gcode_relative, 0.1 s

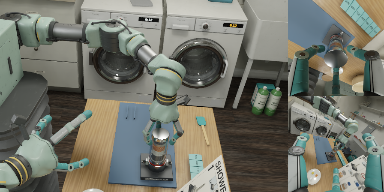R 385 -226 343, 43 90 -12, 90 -43 1, 142, tips 0 -82 147, 71 41 147, -71 41 147. L 601 -2 160, -1 -1 -100, 95 -32 -1, 65, tips 0 40 147, 35 -20 147, -35 -20 147. Camera 582 -799 899, -5 81 -59, 99 11 7

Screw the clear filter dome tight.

T2 G91 G1 X0.1 Y0.3 Z0.4 A-0.3 B0.0 C11.4 S65.3
